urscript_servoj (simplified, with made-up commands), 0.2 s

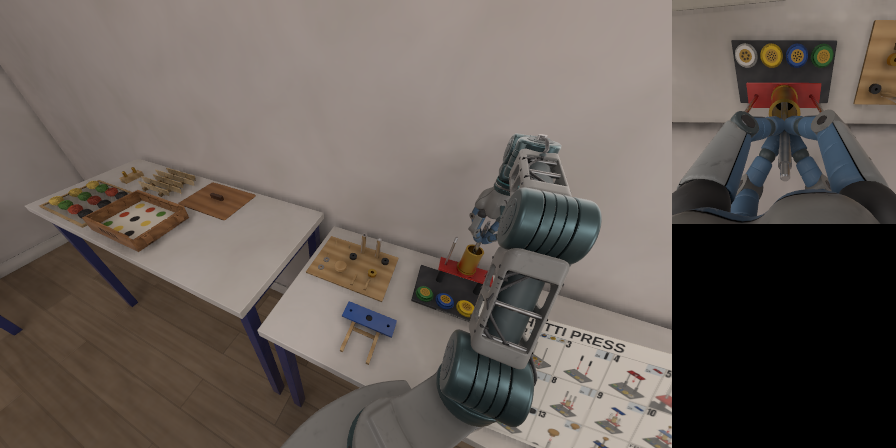R joints 88 -38 22 76 0 83 -46, 337 -487 257, 0 0 -100, 100 -7 0, 6, tips 0 -12 158, 13 0 157, 0 14 157, -13 0 157. Torso joints 579. Base. Camera 18 128 761, 70 -32 -64, -41 -91 0
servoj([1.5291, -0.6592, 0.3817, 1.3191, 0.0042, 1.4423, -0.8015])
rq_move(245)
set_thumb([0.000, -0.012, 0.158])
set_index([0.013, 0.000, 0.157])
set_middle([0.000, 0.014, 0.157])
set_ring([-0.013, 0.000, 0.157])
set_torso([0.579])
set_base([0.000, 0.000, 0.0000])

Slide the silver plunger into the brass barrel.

servoj([1.5325, -0.6626, 0.3840, 1.3348, 0.0000, 1.4224, -0.7971])
rq_move(247)
set_thumb([0.000, -0.013, 0.158])
set_index([0.014, 0.000, 0.157])
set_middle([0.000, 0.015, 0.157])
set_ring([-0.014, 0.000, 0.157])
set_base([0.000, 0.000, -0.0002])
